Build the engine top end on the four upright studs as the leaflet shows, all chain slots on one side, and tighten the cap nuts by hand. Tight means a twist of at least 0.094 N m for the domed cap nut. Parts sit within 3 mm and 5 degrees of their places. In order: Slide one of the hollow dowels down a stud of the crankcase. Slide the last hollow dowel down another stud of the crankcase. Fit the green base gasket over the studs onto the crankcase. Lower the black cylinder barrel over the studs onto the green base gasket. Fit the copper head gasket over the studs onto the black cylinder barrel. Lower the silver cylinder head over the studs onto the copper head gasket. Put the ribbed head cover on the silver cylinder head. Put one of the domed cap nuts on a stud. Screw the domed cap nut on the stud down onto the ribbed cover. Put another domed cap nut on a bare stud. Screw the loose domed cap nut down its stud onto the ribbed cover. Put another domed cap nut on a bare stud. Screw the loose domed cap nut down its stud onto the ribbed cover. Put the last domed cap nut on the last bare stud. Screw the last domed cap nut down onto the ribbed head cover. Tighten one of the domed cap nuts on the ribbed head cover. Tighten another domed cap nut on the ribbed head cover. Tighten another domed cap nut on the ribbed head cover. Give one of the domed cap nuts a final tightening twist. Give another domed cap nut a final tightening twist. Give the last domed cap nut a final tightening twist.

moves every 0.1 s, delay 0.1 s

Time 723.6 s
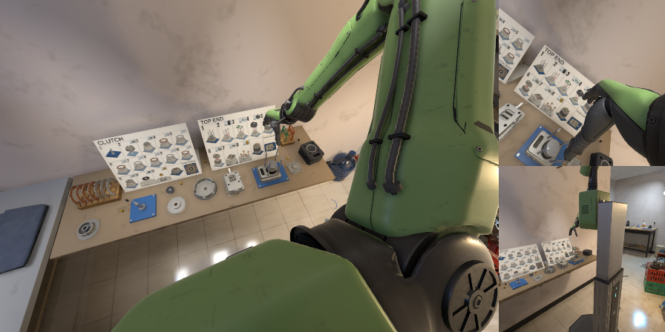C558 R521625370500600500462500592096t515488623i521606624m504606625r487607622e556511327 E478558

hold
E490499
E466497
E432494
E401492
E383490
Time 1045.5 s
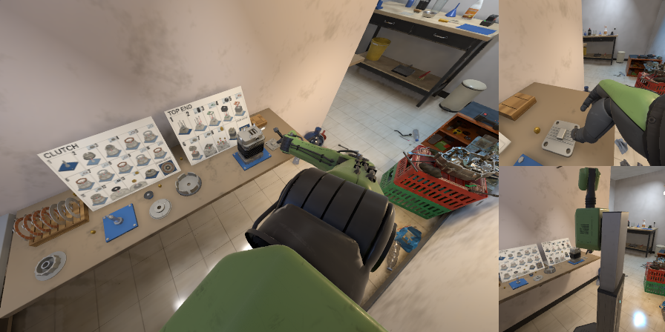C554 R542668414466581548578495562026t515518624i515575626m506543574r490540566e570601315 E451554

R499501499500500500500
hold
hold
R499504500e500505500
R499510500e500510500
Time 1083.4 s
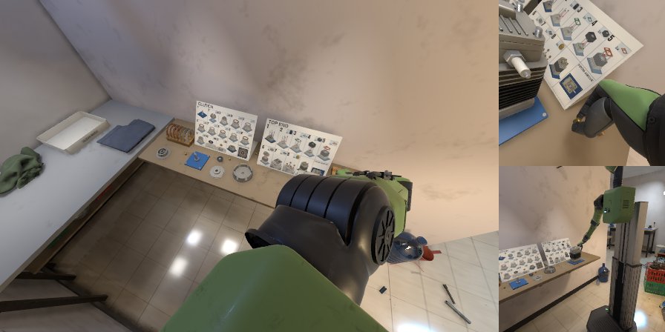C554 R615695361500600501490499599005t518529625i517551625m506545563r490543555e586596298 E451554

B512500461
R500500499t500517495 B516499446
R501500499 B519499436
B521499430
B522499429
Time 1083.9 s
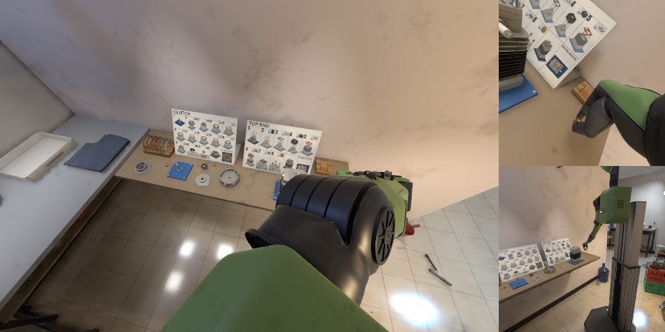C554 R615695361500600501490499599004t517529625i517551626m506545563r490543555e586597298 E451554

B522499429
B520499434
B517499443
B514499456
B509500471
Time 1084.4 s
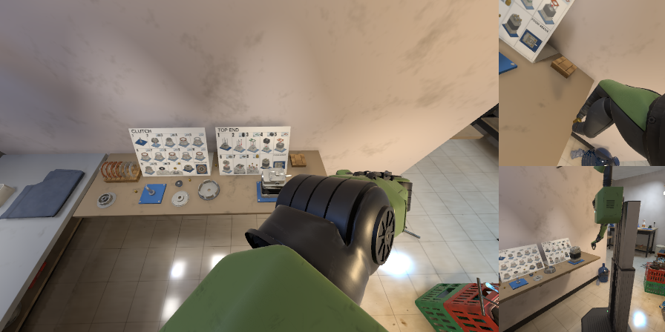C554 R615695361500600501490499599004t517529625i517551626m506545563r490543555e586597298 E451554

R499499500 B504500488
R498499501
hold
hold
hold
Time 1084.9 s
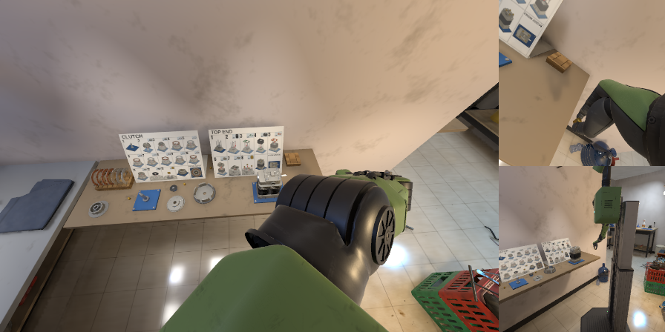C554 R615695361500600501490499599004t517529625i517551626m506545563r490543555e586596298 E451554

R482495518501498501500
R464489535502496501500
R454486541503495501500
R453485537503496502500
R451483533503496503500
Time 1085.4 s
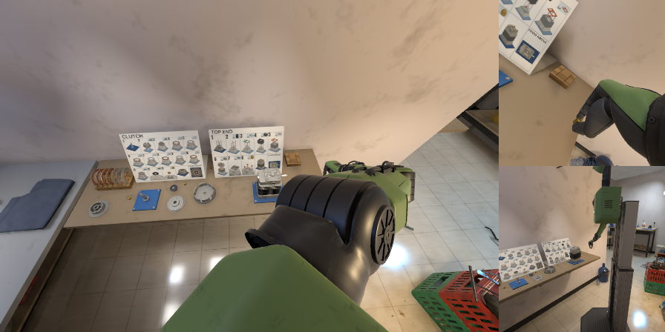C554 R597690376497600505484495599004t517529625i517551626m506545563r490543555e587591304 E451554

R449481529503495502500
R447480525502494502500
R445479521502494502500
R444479516502494501500
R443479512502493501500
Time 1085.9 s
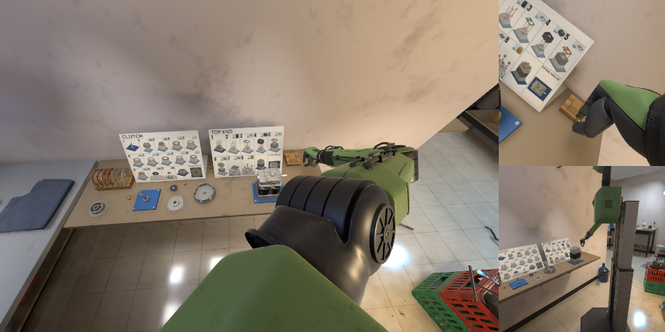C554 R568680389494599508474490596004t517529625i517551626m506545563r490543555e587581313 E451554

R443478506501493502500
R442477501501493502500
R442477495501493501500
R443478489500494501500
R445478483500494500500
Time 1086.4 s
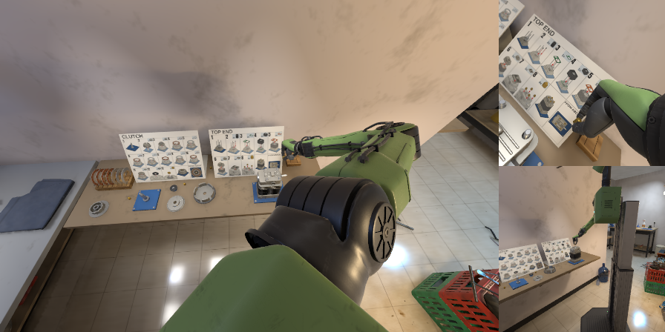C554 R538668388491599509463488592004t517529625i517551626m506545563r490543555e584572321 E451554

R447478477499493500500
R451480469498493499500
R458483461498494497500
R478492456497497493500
R497501454497501490500
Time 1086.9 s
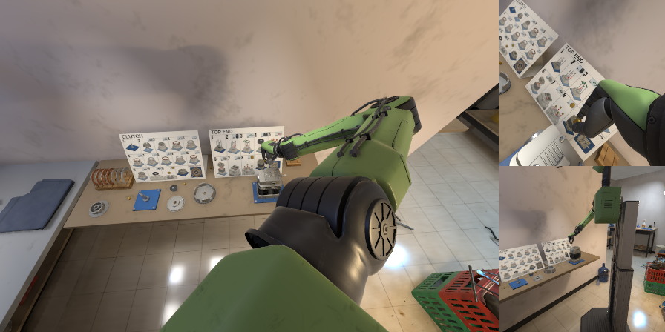C554 R516659371496600505453493588004t517529625i517551626m506545563r490543555e579561329 E451554

R506505461497502492500
R507504470498502495500
R506502480498502497500
R505501486498502498500
R502501492499501498500
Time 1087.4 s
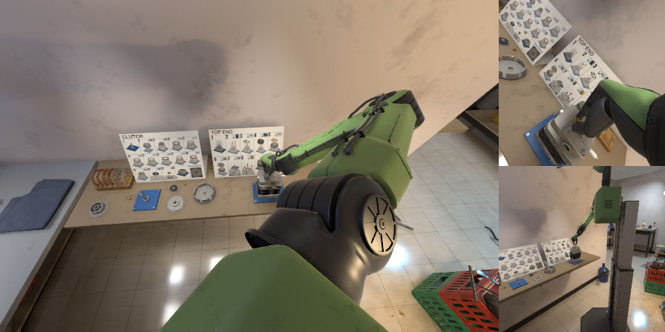C554 R519661356506600502457501590004t517529625i517551626m506545563r490543555e579560330 E451554

hold
R500500498
R500500499
Rt502516496
hold
